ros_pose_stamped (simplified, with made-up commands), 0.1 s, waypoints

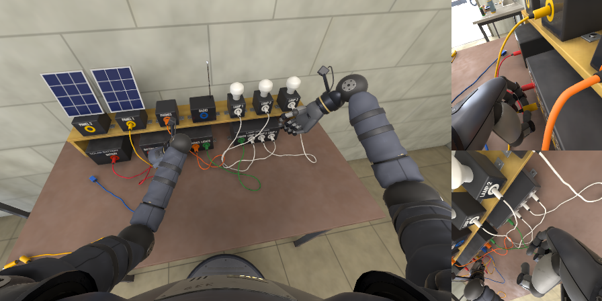R 564 -181 231, -17 95 -26, 28 -20 -94, 7, tips 18 31 106, 18 63 108, 6 44 74, -10 41 66, -21 39 59. L 565 278 27, 39 10 -91, 25 -97 0, 1, tips 17 -35 106, 20 -57 108, 6 -45 63, -10 -43 56, -22 -42 51. Base. Head 0 53. Camera 124 0 656, 61 0 -80, 0 -100 0
right_pose: {position: {x: 0.5644, y: -0.1814, z: 0.2311}, orientation: {x: -0.775, y: -0.165, z: -0.018, w: 0.609}}
right_gripper: {position: 0.0070}
right_thumb: {thumb_x: 0.0180, thumb_y: 0.0315, thumb_z: 0.1061}
right_index: {index_x: 0.0177, index_y: 0.0631, index_z: 0.1077}
right_middle: {middle_x: 0.0064, middle_y: 0.0439, middle_z: 0.0743}
right_ring: {ring_x: -0.0099, ring_y: 0.0406, ring_z: 0.0655}
right_little: {little_x: -0.0214, little_y: 0.0390, little_z: 0.0595}
left_pose: {position: {x: 0.5652, y: 0.2785, z: 0.0266}, orientation: {x: -0.970, y: -0.121, z: -0.206, w: 0.028}}
left_gripper: {position: 0.0009}
left_thumb: {thumb_x: 0.0173, thumb_y: -0.0348, thumb_z: 0.1059}
left_index: {index_x: 0.0196, index_y: -0.0567, index_z: 0.1078}
left_middle: {middle_x: 0.0064, middle_y: -0.0448, middle_z: 0.0629}
left_ring: {ring_x: -0.0100, ring_y: -0.0435, ring_z: 0.0555}
left_little: {little_x: -0.0220, little_y: -0.0421, little_z: 0.0505}
base: {forward: 0.0000, left: 0.0000, turn_left: 0.000}
head: {pan: 0.000, tilt: 0.920}

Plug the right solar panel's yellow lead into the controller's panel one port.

right_pose: {position: {x: 0.5652, y: -0.1813, z: 0.2308}, orientation: {x: -0.775, y: -0.165, z: -0.017, w: 0.609}}
right_gripper: {position: 0.0081}
right_thumb: {thumb_x: 0.0171, thumb_y: 0.0316, thumb_z: 0.1060}
right_index: {index_x: 0.0177, index_y: 0.0636, index_z: 0.1075}
right_middle: {middle_x: 0.0063, middle_y: 0.0441, middle_z: 0.0745}
right_ring: {ring_x: -0.0099, ring_y: 0.0406, ring_z: 0.0657}
right_little: {little_x: -0.0208, little_y: 0.0392, little_z: 0.0592}
left_pose: {position: {x: 0.5744, y: 0.2782, z: 0.0270}, orientation: {x: -0.971, y: -0.111, z: -0.211, w: 0.025}}
left_gripper: {position: 0.0000}
left_thumb: {thumb_x: 0.0189, thumb_y: -0.0455, thumb_z: 0.1009}
left_index: {index_x: 0.0205, index_y: -0.0472, index_z: 0.1022}
left_middle: {middle_x: 0.0064, middle_y: -0.0448, middle_z: 0.0630}
left_ring: {ring_x: -0.0101, ring_y: -0.0437, ring_z: 0.0554}
left_little: {little_x: -0.0214, little_y: -0.0418, little_z: 0.0507}
head: {pan: -0.005, tilt: 0.919}
